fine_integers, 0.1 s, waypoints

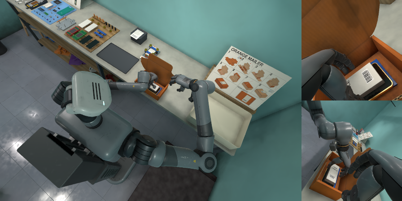R 526 -168 1029, 11 23 -97, 15 96 25, 40, tips 17 19 123, 26 75 125, 6 75 125, -15 75 121. L 556 11 858, 0 0 -100, -100 2 -1, 66, tips 16 -5 124, 27 -88 125, 6 -89 125, -16 -88 121. Base. Camera 4 -237 1775, 41 17 -89, 55 -83 10
52555,-16817,102949,2522,30163,3684,3990,1651,1862,12349,2609,7497,12465,560,7507,12477,-1512,7530,12119,55554,1093,85813,-22024,22374,-78,6634,1629,-535,12378,2729,-8777,12500,560,-8861,12490,-1631,-8839,12095,0,0,0

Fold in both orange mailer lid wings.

53026,-18240,102442,1959,29472,3259,4556,1653,1677,12349,2611,7715,12465,560,7726,12477,-1513,7747,12119,53889,2887,92240,-21996,22417,-126,6711,1638,-444,12377,2765,-8795,12500,560,-8882,12491,-1660,-8857,12095,-3,0,4
